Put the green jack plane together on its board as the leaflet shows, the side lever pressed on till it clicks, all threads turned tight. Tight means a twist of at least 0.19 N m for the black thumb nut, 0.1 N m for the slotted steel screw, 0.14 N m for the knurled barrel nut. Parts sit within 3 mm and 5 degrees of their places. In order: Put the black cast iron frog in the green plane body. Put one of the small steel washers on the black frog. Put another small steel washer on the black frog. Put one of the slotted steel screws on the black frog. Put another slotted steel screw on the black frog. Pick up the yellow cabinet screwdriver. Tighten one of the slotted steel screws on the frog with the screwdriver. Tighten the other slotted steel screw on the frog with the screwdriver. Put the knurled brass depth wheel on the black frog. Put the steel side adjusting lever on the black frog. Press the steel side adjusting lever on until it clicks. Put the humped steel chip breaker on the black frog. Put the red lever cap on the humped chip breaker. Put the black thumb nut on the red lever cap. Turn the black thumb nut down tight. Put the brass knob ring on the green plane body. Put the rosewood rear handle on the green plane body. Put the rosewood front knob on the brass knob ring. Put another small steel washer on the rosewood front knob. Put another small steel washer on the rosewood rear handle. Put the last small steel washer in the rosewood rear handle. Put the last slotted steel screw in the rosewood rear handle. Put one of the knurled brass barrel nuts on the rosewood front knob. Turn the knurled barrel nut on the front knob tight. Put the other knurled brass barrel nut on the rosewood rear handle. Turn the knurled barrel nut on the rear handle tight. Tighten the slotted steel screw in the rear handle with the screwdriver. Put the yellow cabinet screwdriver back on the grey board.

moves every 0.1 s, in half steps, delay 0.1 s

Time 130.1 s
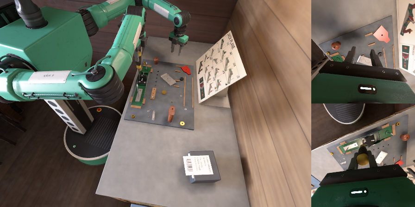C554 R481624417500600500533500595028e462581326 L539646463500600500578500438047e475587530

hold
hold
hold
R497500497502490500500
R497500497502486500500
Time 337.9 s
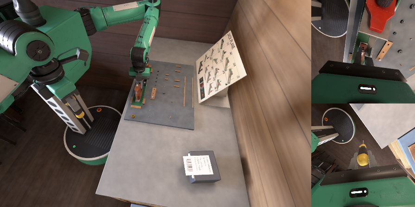C554 R437597317500600501579500438028e385574247 L483666401499600492600501497010e497591495

hold
L498506502
L498516500498500502500
L498520500
L498516502
L498508502
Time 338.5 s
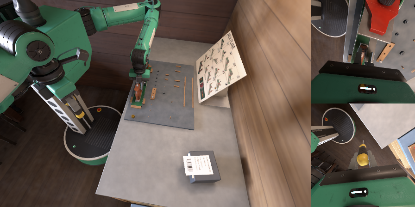C554 R437597317500600501579500438028e385574247 L482670401498600491600502497010e498594495

hold
hold
L498500502500500500510
L500500502500500500506
hold
hold
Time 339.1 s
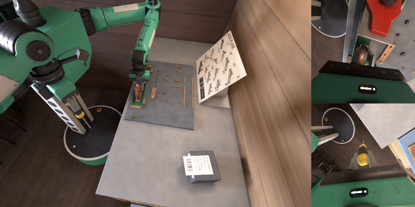C554 R437597317500600501579500438028e385574247 L482670401498600491600502497016e498594495

hold
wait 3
L498488502
L498474502
L499456504
L498442508
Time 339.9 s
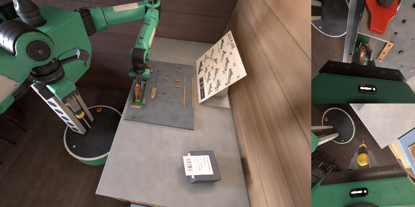C554 R437597317500600501579500438028e385574247 L482666401498600491600502497016e497593495

L498432508
L501434506e492464508
L518462494500502500500e498476498
L535496479500506498500
L553530463500510498500
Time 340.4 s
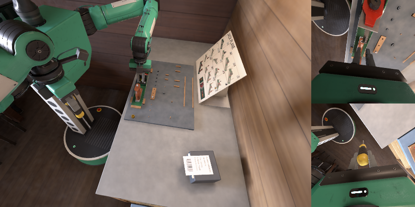C554 R437597317501600501579500438028e385574247 L487653400498600491600501495016e496585496

L563552454500512498500
L558556458500510500500
L549548464498508498500
L532532474498506498500e509512467
L518518485500504498500e506508481
